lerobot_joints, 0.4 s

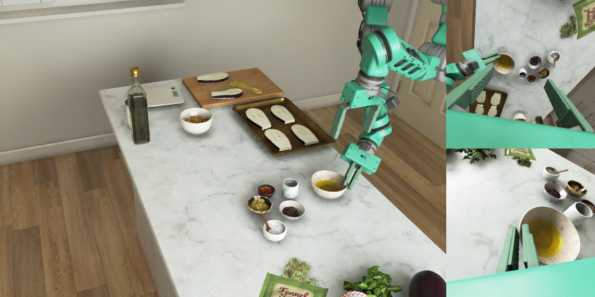R joints -73 7 22 40 118 33 30, 277 358 41, 58 59 -57, 82 -43 38, 9. L joints 35 -44 82 78 126 149 -165, 334 432 306, 12 -6 -99, 95 31 9, 104. Torso joints 547. Base. Camera 861 1466 960, -14 -83 -55, -99 16 2
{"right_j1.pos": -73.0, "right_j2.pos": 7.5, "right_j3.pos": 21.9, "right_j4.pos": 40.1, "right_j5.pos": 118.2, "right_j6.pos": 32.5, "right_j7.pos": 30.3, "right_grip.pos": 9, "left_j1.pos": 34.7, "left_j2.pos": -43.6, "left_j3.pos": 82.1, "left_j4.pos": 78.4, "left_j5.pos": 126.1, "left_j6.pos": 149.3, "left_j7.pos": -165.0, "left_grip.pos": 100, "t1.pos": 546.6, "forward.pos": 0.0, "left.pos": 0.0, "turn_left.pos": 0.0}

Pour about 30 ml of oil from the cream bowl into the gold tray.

{"right_j1.pos": -73.0, "right_j2.pos": 7.5, "right_j3.pos": 21.9, "right_j4.pos": 40.2, "right_j5.pos": 118.2, "right_j6.pos": 32.6, "right_j7.pos": 30.3, "right_grip.pos": 0, "left_j1.pos": 34.7, "left_j2.pos": -43.6, "left_j3.pos": 82.1, "left_j4.pos": 78.4, "left_j5.pos": 126.1, "left_j6.pos": 149.3, "left_j7.pos": -165.0, "left_grip.pos": 100, "t1.pos": 546.5, "forward.pos": 0.0, "left.pos": 0.1, "turn_left.pos": 0.0}
